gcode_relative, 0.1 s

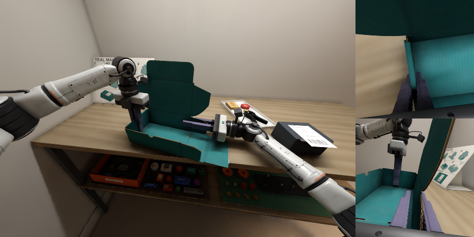R 592 53 56, 16 99 -4, 99 -16 0, 19. L 545 265 27, 1 0 -100, -15 -99 0, 9. Base. Head 10 34. Camera 157 15 361, 82 15 -55, 18 -98 0

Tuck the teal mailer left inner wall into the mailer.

T1 G91 G1 X-0.1 Y-1.9 Z-0.2 A0.0 B0.0 C0.0 S22.7
T2 G91 G1 X-0.4 Y0.2 Z0.0 A0.0 B0.0 C0.0 S8.2
